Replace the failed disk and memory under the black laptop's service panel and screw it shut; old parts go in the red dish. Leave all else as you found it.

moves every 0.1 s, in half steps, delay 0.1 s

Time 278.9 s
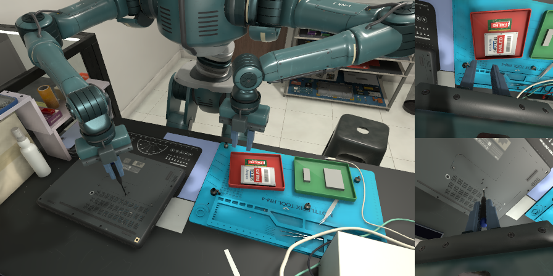C543 R439630355500600500590500544010e393561414 L520624374502600502593499462028e591551378

R500508500500594500500
R500508500500616500500
R500508500500620500500e499500501
R500506500500622500500e499500501
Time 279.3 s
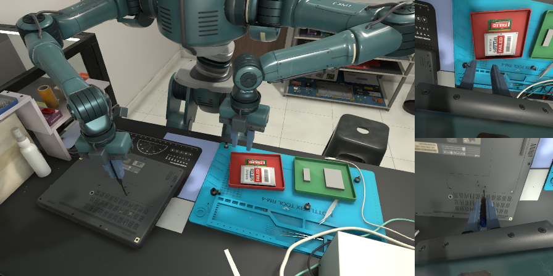C543 R439630355500600500595500470010e393561414 L520624374502600502593499462028e591551378

R500506500500622500500
R500506500500622500500
R500506500500622500500
R500506500500622500500e499500501
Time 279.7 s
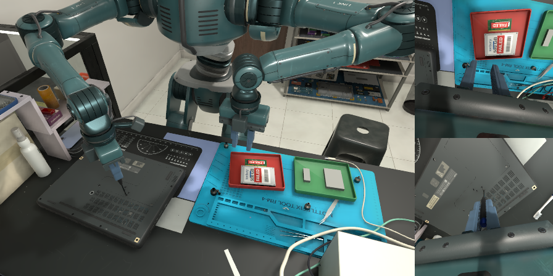C543 R439630356500600500537500407010e393561414 L520624374502600502593498462028e591551378

R500506500500622500500
R500506500500622500500
R500506500501622501500
R501506499501624501500e501498499
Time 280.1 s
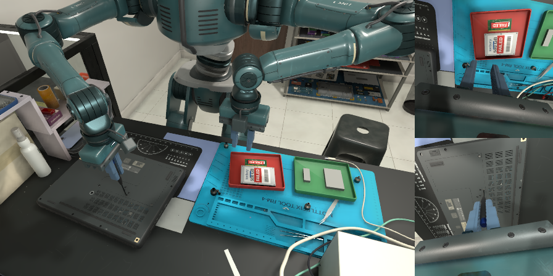C543 R439630356500600500452500413010e393561414 L520624374502600502593498462028e591551378

R501506499500624500500
R500506500499622501500
R500506500499622501500
R500506500500622500500
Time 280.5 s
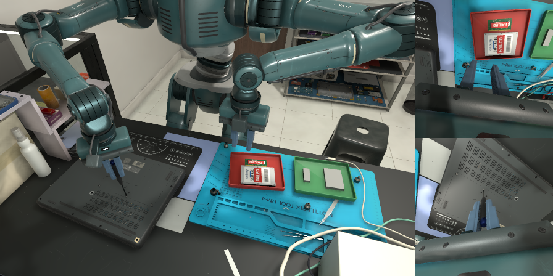C543 R439630356500600500402500482010e393560413 L520624374502600502593499462028e591551378

R500506500501622501500
R500506500501622501500
R500506500501622501500
R499506501500624500500
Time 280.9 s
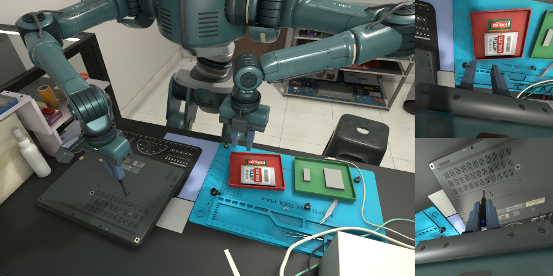C543 R439630355500600500418500557010e393560413 L520624374502600502593499462028e591551378

R499506501501622501500e500496500
R499506501501624501500
R500506500501622501500
R500506500501624501500
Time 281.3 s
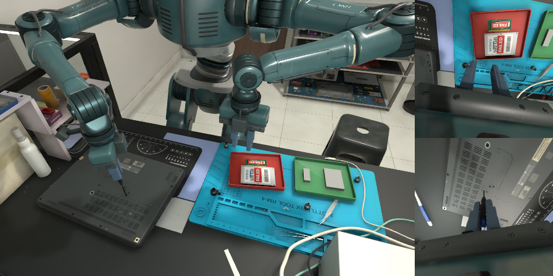C543 R439630355500600500503500600010e393560413 L520624374502600502593499462028e591552378

R500506500501614501500
R499500501500574500500
R499494501501530499500
R500488500
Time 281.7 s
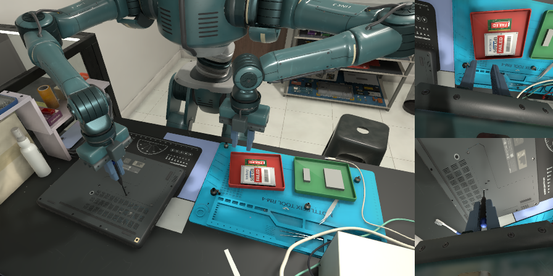C543 R439630356500600500554500584010e393560413 L520624374502600502593499462028e591552378

R501488501500492500500
R503490500500450500500
R501492499500406500500
R504492496499384499500
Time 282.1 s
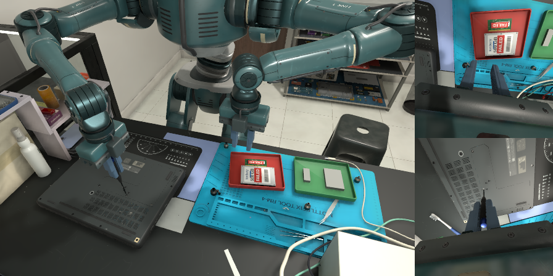C543 R439627356500600501523499597010e393559413 L520624374502600502593499462028e591551378

R507492496499380499500
R510492496499378499500
R510492496499378499500
R512490495499380499500
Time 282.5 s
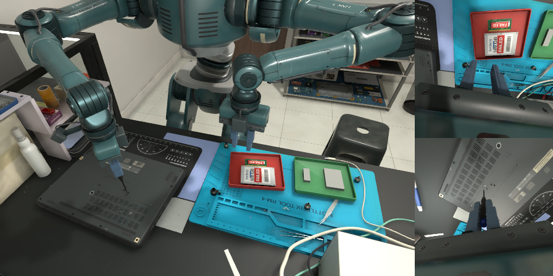C543 R441626355500600501448500585010e394559413 L520624374502600502593499462028e591551378

R515490492499380499500e515490490
R517494492499380499500
R517498492499380499500
R520502493499378499500
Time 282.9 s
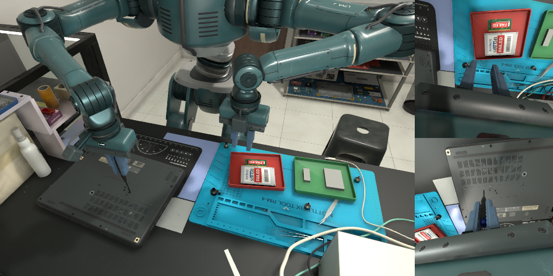C543 R444624353500600501400500503010e397558411 L520624374502600502593499462028e591551378

R520500490499378499500
R522500491499378499500
R522500491499378499500
R519500491499380499500
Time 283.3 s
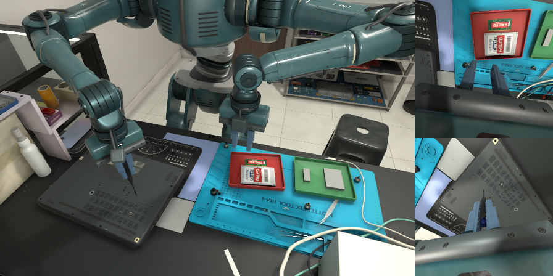C543 R448624352500600500427501431010e400559409 L520624374502600502593499462028e591551378

R520500493499378499500
R520500493499380499500
R520502493499380499500
R517502492499380499500
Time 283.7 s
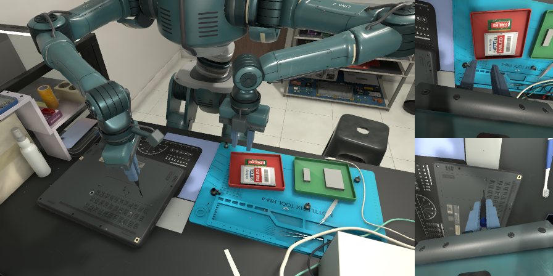C543 R453624350501600500518500402010e405560407 L520624374502600502593499462028e591551378

R515500492499378499500
R513500494500378500500
R512500495500380500500
R510500496499378499500
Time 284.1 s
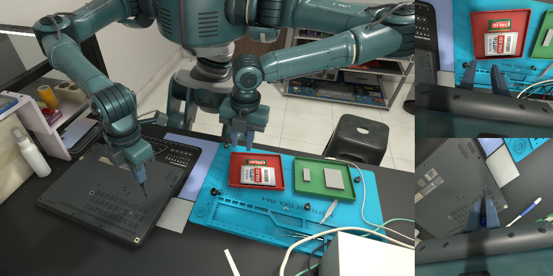C543 R456624348500600501588500452010e408560406 L520624374502600502593499462028e591551378

R507500496499378499500
R504502496499380499500
R503502497499388499500
R503500500499428499500
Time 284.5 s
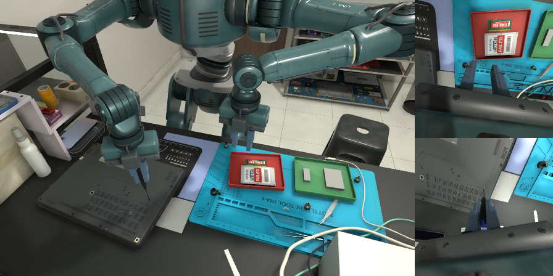C543 R457625348501600501596499527010e409561405 L520624374502600502593499462028e591551378

R501500501500472500500
hold
hold
R500516500
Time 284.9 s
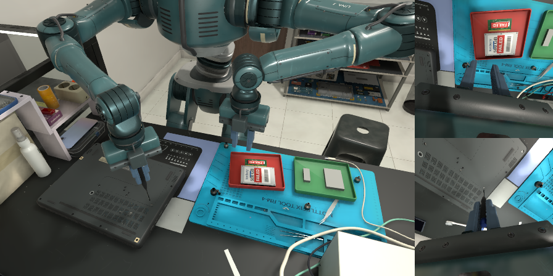C543 R458625348500600501588499547010e409561405 L520624374502600502593499462028e591551378

R500528500
R500528500
R500518500500508500500
R500510500500548500500
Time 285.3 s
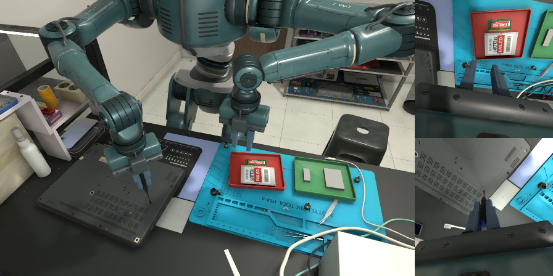C543 R458629348500600501589499545010e410563405 L520624374502600502593499462028e591551378

R500508500501594501500
R500508500501616501500
R500508500501622501500
R500508500500622500500e499496499
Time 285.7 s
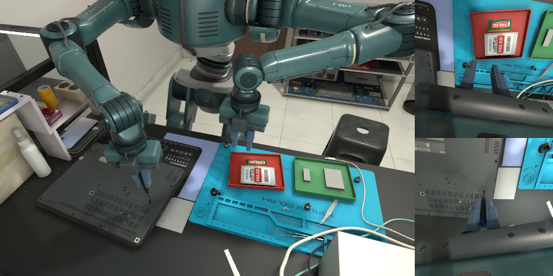C543 R458629348500600501598500482010e410564405 L520624374502600502593499462028e591551378

R500508500500622500500e499496499
R500508500499622501500e496500501
R500508500500622503500
R500508500501622501500
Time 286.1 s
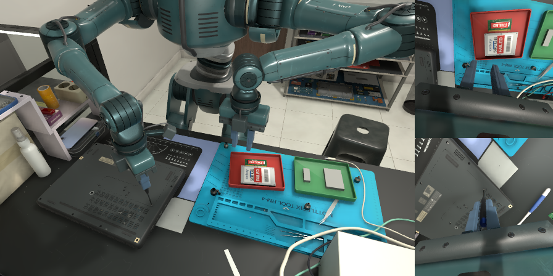C543 R458629348500600501539501408010e410563405 L520624375502600502593499462028e591552378

R500508500500622500500
R500508500499622501500
R500506500501622501500
R499506499501622501500
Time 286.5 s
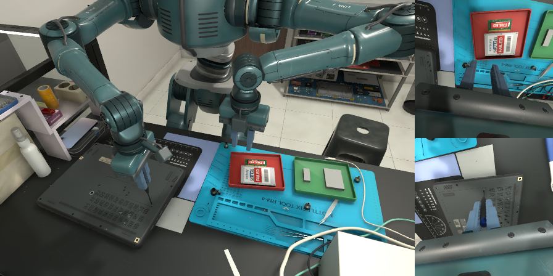C543 R458629348500600501453501412010e410563405 L520624374502600502593499462028e591552378

R499508499501624501500
R500506500500622503500 L500500500
R500506500500622503500
R500506500500622503500
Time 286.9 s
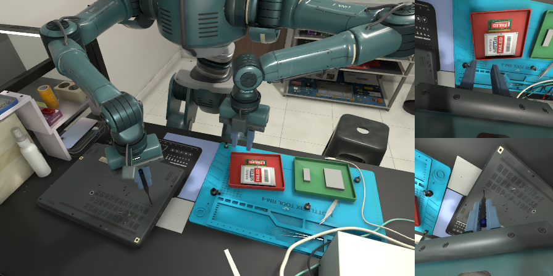C543 R458629348500600501402500480010e410563405 L520624374502600502593499462028e591552379

R499506501501622501500
R499506501501622501500
R499506501501622501500
R500506500501622501500
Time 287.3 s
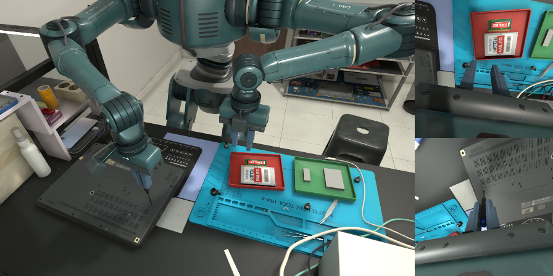C543 R458629348500600501416500554010e410563405 L520624374502600502593499462028e591552379

R500506500501624501500
R500506500501622501500
R499506501501622501500
R499506501500622500500
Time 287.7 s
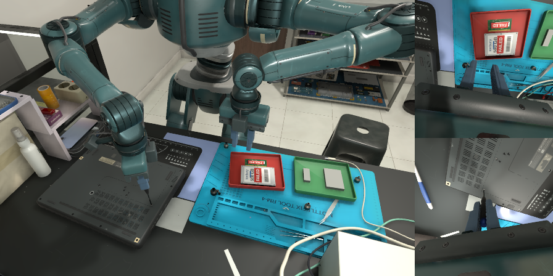C543 R458629348500600501489499599010e410563405 L520624374502600502593499462028e591552379

R499506501500616500500
R500506500503572500500
R500506500503528500500
R501506501500506500500
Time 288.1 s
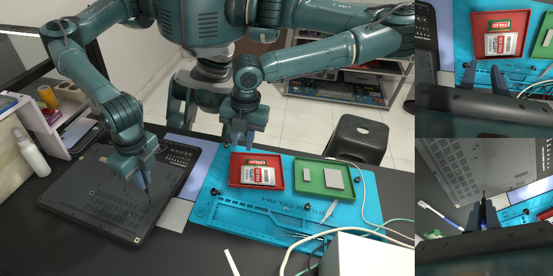C543 R458629348500600501551499586010e410563405 L520624374502600502593499462028e591552379

hold
hold
hold
R500498500
R500492500501492499500
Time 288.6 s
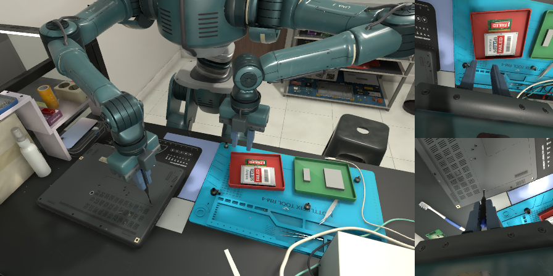C543 R458629348500600501552500585010e410562405 L520624374502600502593499462028e591552379

R500490500501452499500
R500494500499408499500
R500500500499384499500
R500502500499380499500
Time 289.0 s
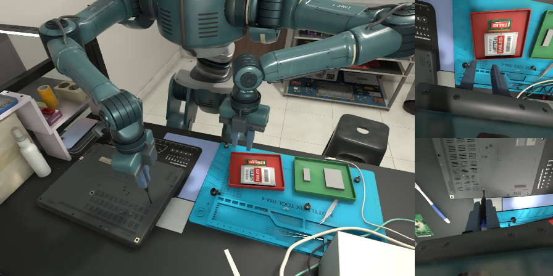C543 R458628348500600501498499600010e410562405 L520624374502600502593499462028e591552378

R500500500499380499500
R500500500499380499500
R500500500499380499500
R500500500499380499500
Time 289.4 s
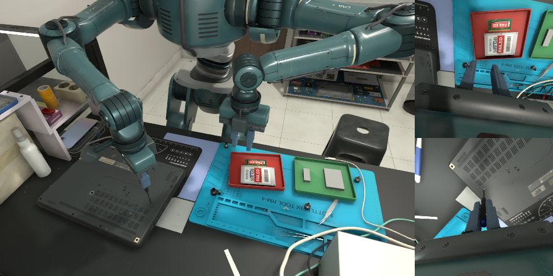C543 R458628348500600501422500562010e410562405 L520624374502600502593499462028e591552379

R500500500499380499500
R500500500499378499500
R500500500499380499500
R500500500499380499500
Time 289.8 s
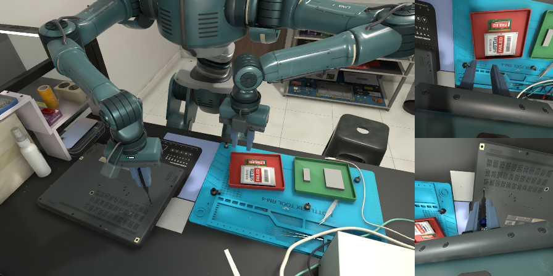C543 R458628348500600500401500489010e410563405 L520624374502600502593499462028e591552379

R500500500500380500500
R500500500500378500500
R500500500499378499500
R500500500500380497500
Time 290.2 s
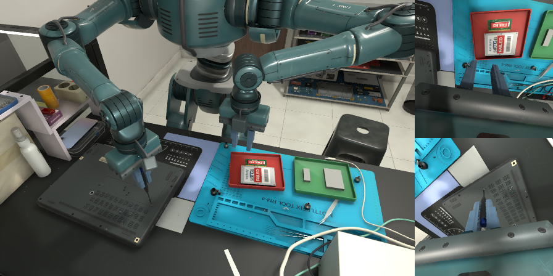C543 R458628348500600500445500416010e410563405 L520624374502600502593499462028e591552379

R500500500500380497500
R500500500499380499500
R500500500499378499500
R500500500499378499500
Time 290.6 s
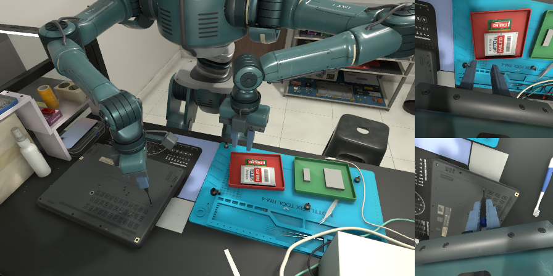C543 R458628348501600500540500409010e410563405 L520624374502600502593499462028e591552379

R500500500499380499500
R500500500499382499500
R500500500500378500500
R500500500500378500500
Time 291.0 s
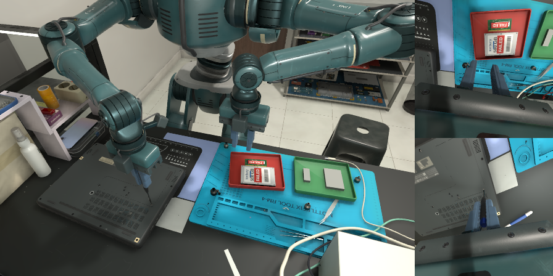C543 R458628348501600500593499463010e409563405 L520624374502600502593499462028e591552379

R500500500499378499500
R500500500499388499500
R500500500500430500500
R500500500500474500500
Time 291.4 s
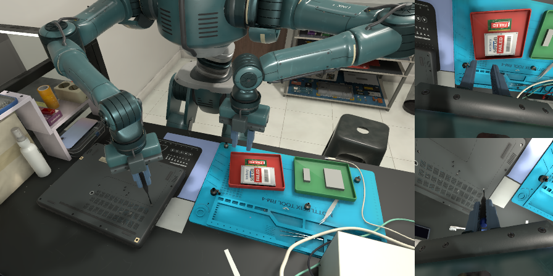C543 R458628348501600501590499543010e410563405 L520624374502600502593499462028e591552379

hold
hold
R500508500
R500514500500508500500
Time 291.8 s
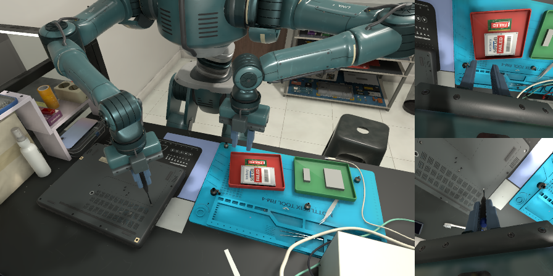C543 R458628348501600501588499547010e410563405 L520624374502600502593499462028e591552379

R500512500500548500500
R500508500500594500500
R499508499501618501500
R499506499501622501500
